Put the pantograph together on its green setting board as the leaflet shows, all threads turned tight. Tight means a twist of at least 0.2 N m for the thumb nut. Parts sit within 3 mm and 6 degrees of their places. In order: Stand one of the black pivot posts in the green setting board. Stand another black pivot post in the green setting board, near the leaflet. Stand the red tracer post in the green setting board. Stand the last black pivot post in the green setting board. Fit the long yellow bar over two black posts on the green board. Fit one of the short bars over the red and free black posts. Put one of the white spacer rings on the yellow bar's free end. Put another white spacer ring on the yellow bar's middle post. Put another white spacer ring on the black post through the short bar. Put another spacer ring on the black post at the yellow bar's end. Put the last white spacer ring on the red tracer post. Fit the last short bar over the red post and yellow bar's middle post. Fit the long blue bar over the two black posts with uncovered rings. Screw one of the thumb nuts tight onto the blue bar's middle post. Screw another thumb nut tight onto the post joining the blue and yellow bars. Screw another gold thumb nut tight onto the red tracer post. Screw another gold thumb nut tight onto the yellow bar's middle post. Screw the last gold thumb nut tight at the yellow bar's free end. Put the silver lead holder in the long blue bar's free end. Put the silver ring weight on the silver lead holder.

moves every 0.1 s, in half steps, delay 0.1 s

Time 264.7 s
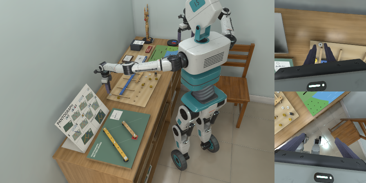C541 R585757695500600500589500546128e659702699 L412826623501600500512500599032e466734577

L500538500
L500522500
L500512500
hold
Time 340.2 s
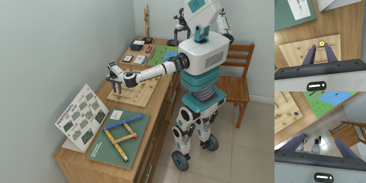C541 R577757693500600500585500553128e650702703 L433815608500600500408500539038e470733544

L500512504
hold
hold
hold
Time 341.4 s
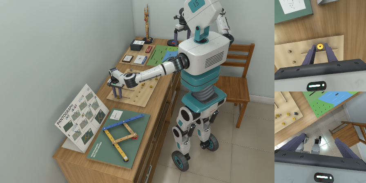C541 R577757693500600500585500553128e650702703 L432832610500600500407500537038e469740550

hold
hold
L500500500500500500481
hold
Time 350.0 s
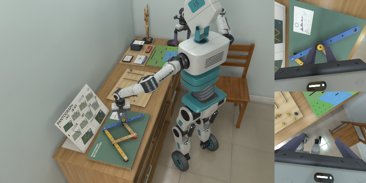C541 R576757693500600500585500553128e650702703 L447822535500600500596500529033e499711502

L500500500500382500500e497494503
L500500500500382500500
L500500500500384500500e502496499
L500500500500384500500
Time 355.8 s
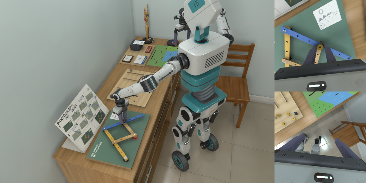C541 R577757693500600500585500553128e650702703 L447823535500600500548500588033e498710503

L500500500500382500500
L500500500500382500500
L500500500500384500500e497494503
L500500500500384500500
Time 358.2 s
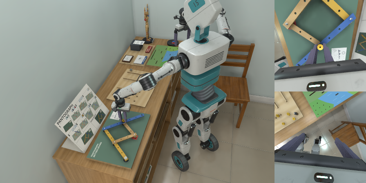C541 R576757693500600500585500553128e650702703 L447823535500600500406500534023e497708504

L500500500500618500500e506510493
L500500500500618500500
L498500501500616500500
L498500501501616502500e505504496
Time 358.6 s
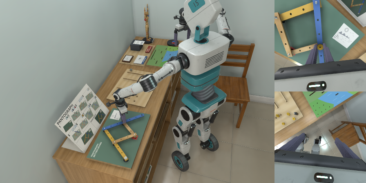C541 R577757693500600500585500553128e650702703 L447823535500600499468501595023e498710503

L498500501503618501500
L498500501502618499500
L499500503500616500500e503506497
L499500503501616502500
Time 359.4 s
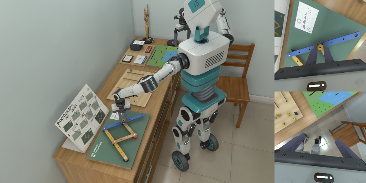C541 R576757693500600500585500553128e650702703 L447823535500600500600500500023e499711502

L501500502502618499500
L501500502502618499500e505506496
L501500502500614500510
L501500502500592500500
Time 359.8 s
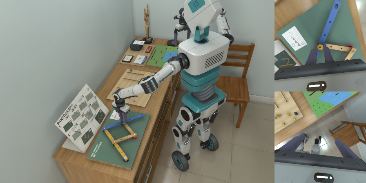C541 R576757693500600500585500553128e650702703 L447823535500600500562500422023e499712502

L501500502502558499500
L501500502502486499500e503506497
L499500498500416500500
L499500498500386500500
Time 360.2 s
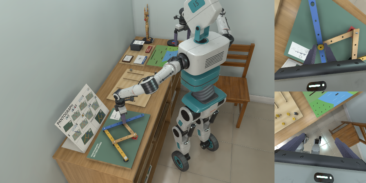C541 R577757693500600500585500553128e650702703 L447823535500600500541500409034e499713501

L500500500500384500500e500498500
L500500500500384500500
L502500499500382500500
L502500499500382500500e497494503
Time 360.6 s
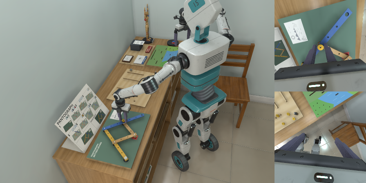C541 R577757693500600500585500553128e650702703 L447823535500600500596500473034e499712502

L500500500500384500500
L497500499500384500500e500500500
L498500501500382500500
L500500500500382500500
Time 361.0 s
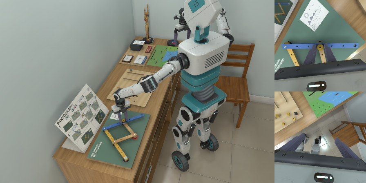C541 R577757693500600500585500553128e650702703 L447823535500600500574500567034e498711503

L502500499500384500500e497494503
L500500500500384500500
L500500500500384500500e500500500
L500500500498384501500
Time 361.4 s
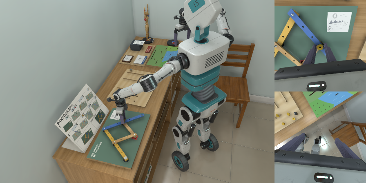C541 R577757693500600500585500553128e650702703 L447823535500600500494500600034e498710503

L500500500498382501500
L500500500500382500500e497496503
L500500500500384500500
L500500500500384500500
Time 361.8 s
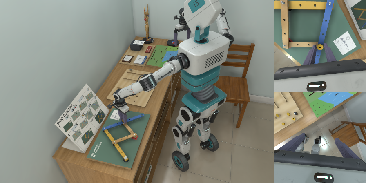C541 R577757693500600500585500553128e650702703 L447823535500600500425500566034e497709504

L500500500500382500500e497496503
L500500500500382500500
L500500500500388500486
L502500499500408500500e500498500
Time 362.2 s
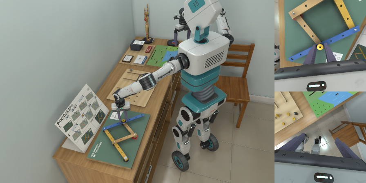C541 R577757693500600500585500553128e650702703 L447823535500600500402500482034e497707505

L500500500500434500500
L500500500500466500500
L500500500500490500500
hold
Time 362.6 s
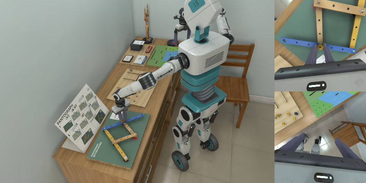C541 R577757693500600500585500553128e650702703 L447823535500600500424500435025e496707505

L500500500500500500492
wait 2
L500500500500550500500
L500500500500600500500
L500500500500616500500e501508497
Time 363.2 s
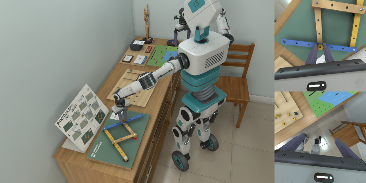C541 R577757693500600500585500553128e650702703 L447823535500600500415500448025e496707505

L500500500500616500500
L500500500500616500500e506508493
L500500500500618500500
L500500500500618500500
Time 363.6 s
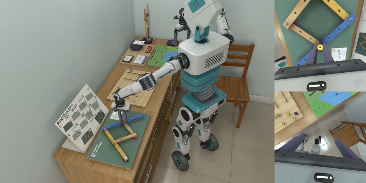C541 R577757693500600500585500553128e650702703 L447823535500600500406500533024e497708504

L500500500500616500500e503506497
L500500500500616500500
L498500501501618502500
L498500501501618502500e508506492
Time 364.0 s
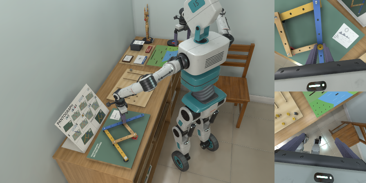C541 R577757693500600500585500553128e650702703 L447823535501600499467501595024e497709504

L498500501500616500500
L498500501502616499500
L498502501502618499500e505506496
L498502501501618502500
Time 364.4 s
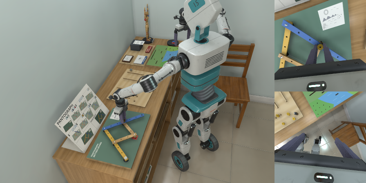C541 R577757693500600500585500553128e650702703 L447823535500600500554500584024e498710503

L498500501501616502500
L498500501500616500500e503506497
L499502503500618500500
L499502503501618502500
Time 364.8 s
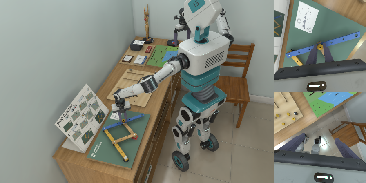C541 R577757693500600500585500553128e650702703 L447823535500600500599500511024e499712502

L499502503500618500500e503506497
L499500503500618500500
L499502503502612499510
L501502502502592499500e505504496
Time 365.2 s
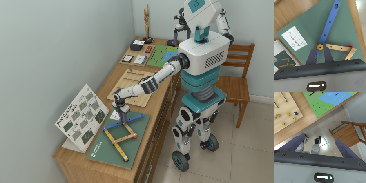C541 R576757693500600500585500553128e650702703 L447823535500600500562500422024e499712502

L501500502501558502500
L501500502501486502500
L501500502500418500500
L500502500500388500500e498500501
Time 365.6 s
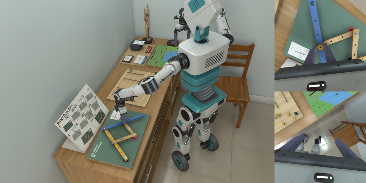C541 R577757693500600500585500553128e650702703 L447823535499600500541500409034e499713502

L499502498502382499500
L499500498502382499500
L500498500500384500500e497494503
L500500500498384501500
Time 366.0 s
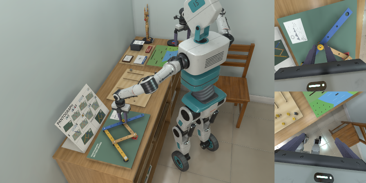C541 R577757693500600500585500553128e650702703 L447823535500600500596500473034e499712502

L500500500500382500500e500500500
L500500500500382500500
L500500500500384500500
L500500500500384500500e500498500
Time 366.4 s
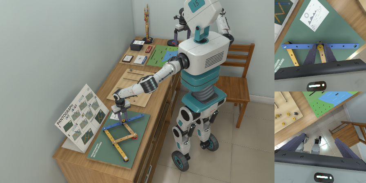C541 R577757693500600500585500553128e650702703 L447823535500600500574500567034e498711503

L500500500500382500500
L502500499500382500500
L500500500500384500500e499494503
L500500500498384501500
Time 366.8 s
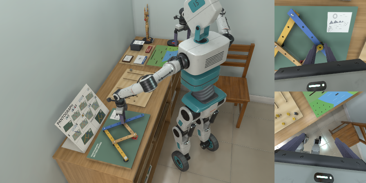C541 R576757693500600500585500553128e650702703 L447823535500600500504500600034e498710503

L500500500498382501500e497496503
L500500500500382500500
L500500500500384500500
L500500500500384500500e497494503
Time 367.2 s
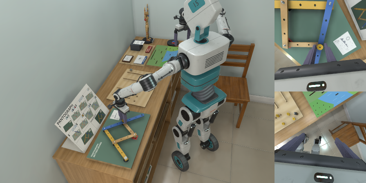C541 R577757693500600500585500553128e650702703 L447823535500600500424500566034e497709504

L501500502500384500500
L500500500500384500500e500500500
L500500500500386500486
L500500500500408500500
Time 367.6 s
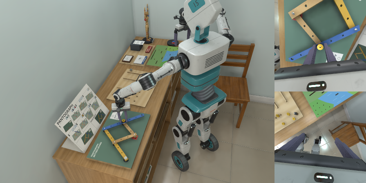C541 R577757693500600500585500553128e650702703 L447823535500600500404500472034e496708505

L500500500500434500500
L500500500500464500500
hold
hold
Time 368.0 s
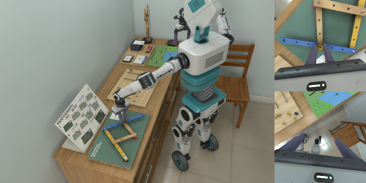C541 R576757693500600500585500553128e650702703 L447823535500600500424500435025e496707506

L500500500500502500492
hold
L500500500500500500500
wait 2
L500500500500550500500e501506497
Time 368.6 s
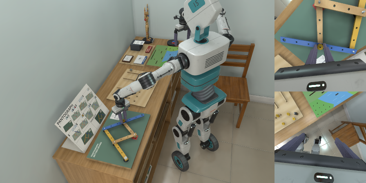C541 R577757693500600500585500553128e650702703 L447823535500600500424500435025e496707506

L502500499500600500500
L502500499500614500500e506508493
L500500500500616500500
L500500500500618500500
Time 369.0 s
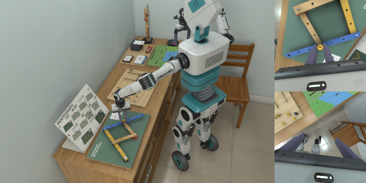C541 R576757693500600500585500553128e650702703 L447823535500600500401500489025e497708505

L500500500500618500500e501508497
L500500500500616500500
L500500500500616500500
L500500500500618500500e506510493
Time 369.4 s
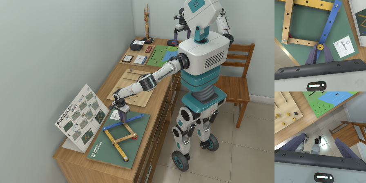C541 R577757693500600500585500553128e650702703 L447823535501600500430501571025e497709504

L500500500500618500500
L500500500502616499500
L498500501502616499500
L498500501500618500500e503504497
